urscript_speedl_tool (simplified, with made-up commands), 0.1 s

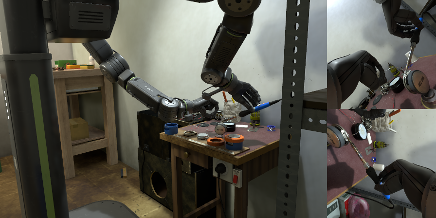R 298 180 869, 61 74 -30, 45 -1 89, 11, tips 13 26 104, 18 50 105, 3 49 106, -11 44 102, -24 45 92. L 198 216 983, 72 63 29, -57 78 -27, 0, tips 15 -34 91, 16 -42 92, 5 -37 56, -8 -35 50, -18 -34 45. Base. Camera 858, -1 19 98, 100 4 0

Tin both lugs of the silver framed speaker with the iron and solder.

right: speedl(in_tool([-0.014, 0.000, 0.015, 0.00, 0.00, 0.00]), a=5)
right: rq_move(255)
right: set_thumb([0.000, 0.000, 0.000])
right: set_index([0.000, 0.000, 0.000])
right: set_middle([0.000, 0.000, 0.000])
right: set_ring([0.000, 0.000, 0.000])
right: set_little([0.000, 0.000, 0.000])
left: speedl(in_tool([0.021, -0.006, 0.010, 0.00, 0.00, 0.00]), a=5)
left: rq_move(254)
left: set_thumb([0.000, 0.000, 0.000])
left: set_index([0.000, 0.000, 0.000])
left: set_middle([0.000, 0.000, 0.000])
left: set_ring([0.000, 0.000, 0.000])
left: set_little([0.000, 0.000, 0.000])
set_base([0.000, 0.000, 0.00])
